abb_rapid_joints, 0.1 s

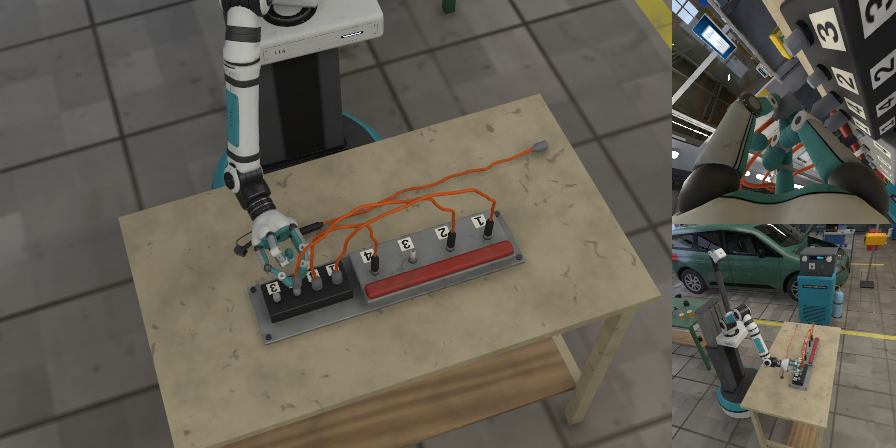R joints 26 47 107 -47 -55 -67, 747 -166 918, 94 21 -27, -20 98 6, 13, tips 0 -20 150, -20 6 93, 8 11 144, -4 10 142, -26 -8 108. Torso joints 654. Base. Camera 1724 -279 2618, -53 11 -84, 27 96 -4
MoveAbsJ [25.9,47.1,106.5,-47.1,-54.7,-66.9], vmax, fine, tool0;
g_MoveTo 13.1;
Set_thumb [0.0,-20.1,150.4];
Set_index [-19.9,6.3,93.2];
Set_middle [7.6,10.7,143.5];
Set_ring [-4.1,9.6,141.7];
Set_little [-25.6,-8.4,108.2];
Set_torso [653.9];
Set_base [0.0,0.0,0.0];

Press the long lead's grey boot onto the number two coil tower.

MoveAbsJ [26.0,47.2,106.6,-47.2,-54.8,-66.6], vmax, fine, tool0;
g_MoveTo 0.0;
Set_thumb [0.0,7.7,134.5];
Set_index [-19.8,6.5,93.1];
Set_middle [-2.1,-2.7,133.5];
Set_ring [4.0,-3.5,131.1];
Set_little [-25.6,-8.5,108.1];
